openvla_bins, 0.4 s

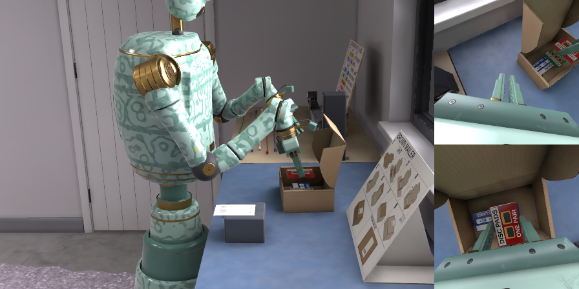R 268 84 1814, 35 90 25, -5 28 -96, 53. L 293 -47 2034, 59 78 -21, -71 38 -59, 10. Base. Camera 702, -4 -96 -28

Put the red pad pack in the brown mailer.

134 159 137 128 128 128 106 128 128 128 128 128 128 23 128 128 128
